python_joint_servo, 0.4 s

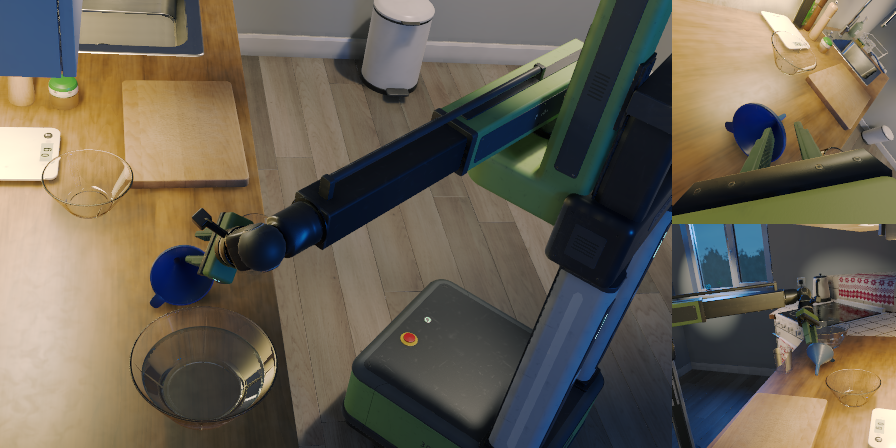R joints -81 331 -48 -99 47, 359 774 105, 70 -26 -66, 26 -77 58, 36. Torso joints 685. Camera -411 1696 1265, 36 -66 -66, -80 -58 14
arm.servo_j([-1.418, 0.331, -0.836, -1.721, 0.823])
arm.gripper.move(0.036)
torso.move(0.685)

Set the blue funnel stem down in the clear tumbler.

arm.servo_j([-1.385, 0.325, -0.763, -1.687, 0.809])
